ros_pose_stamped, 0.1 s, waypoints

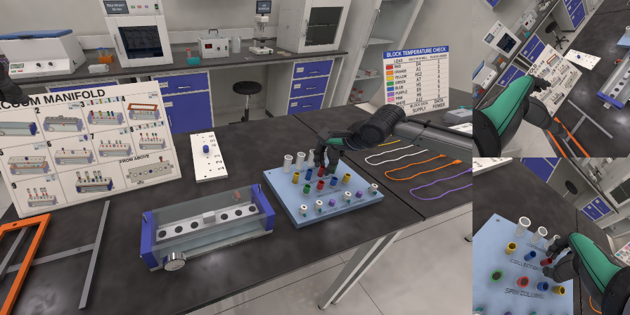R 630 -210 874, -1 -1 -100, 98 21 -1, 22, tips 15 28 125, 24 65 126, 6 66 125, -10 41 66, -21 39 59. L 367 351 1157, 1 0 -100, -100 0 -1, 96, tips 15 12 123, 21 -106 124, 4 -106 125, -13 -107 122, -28 -104 102. Base. Head 5 27. Camera 172 7 1256, 79 7 -61, 8 -100 -1
right_pose: {position: {x: 0.6299, y: -0.2102, z: 0.8735}, orientation: {x: 0.628, y: 0.778, z: -0.006, w: 0.000}}
right_gripper: {position: 0.0224}
right_thumb: {thumb_x: 0.0149, thumb_y: 0.0282, thumb_z: 0.1248}
right_index: {index_x: 0.0236, index_y: 0.0654, index_z: 0.1255}
right_middle: {middle_x: 0.0064, middle_y: 0.0657, middle_z: 0.1251}
right_ring: {ring_x: -0.0099, ring_y: 0.0406, ring_z: 0.0660}
right_little: {little_x: -0.0211, little_y: 0.0393, little_z: 0.0594}
left_pose: {position: {x: 0.3672, y: 0.3506, z: 1.1566}, orientation: {x: -0.707, y: 0.707, z: -0.005, w: 0.004}}
left_gripper: {position: 0.0960}
left_thumb: {thumb_x: 0.0151, thumb_y: 0.0120, thumb_z: 0.1231}
left_index: {index_x: 0.0211, index_y: -0.1057, index_z: 0.1242}
left_middle: {middle_x: 0.0040, middle_y: -0.1062, middle_z: 0.1253}
left_ring: {ring_x: -0.0125, ring_y: -0.1069, ring_z: 0.1215}
left_little: {little_x: -0.0281, little_y: -0.1044, little_z: 0.1022}
base: {forward: 0.0000, left: 0.0000, turn_left: 0.000}
head: {pan: 0.081, tilt: 0.479}

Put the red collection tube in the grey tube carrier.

right_pose: {position: {x: 0.6300, y: -0.2096, z: 0.8750}, orientation: {x: 0.625, y: 0.781, z: -0.006, w: 0.001}}
right_gripper: {position: 0.0103}
right_thumb: {thumb_x: 0.0149, thumb_y: 0.0342, thumb_z: 0.1248}
right_index: {index_x: 0.0236, index_y: 0.0594, index_z: 0.1256}
right_middle: {middle_x: 0.0064, middle_y: 0.0607, middle_z: 0.1251}
right_ring: {ring_x: -0.0099, ring_y: 0.0405, ring_z: 0.0657}
right_little: {little_x: -0.0208, little_y: 0.0393, little_z: 0.0595}
left_pose: {position: {x: 0.3672, y: 0.3497, z: 1.1569}, orientation: {x: -0.707, y: 0.707, z: 0.000, w: 0.000}}
base: {forward: 0.0000, left: 0.0003, turn_left: -0.001}
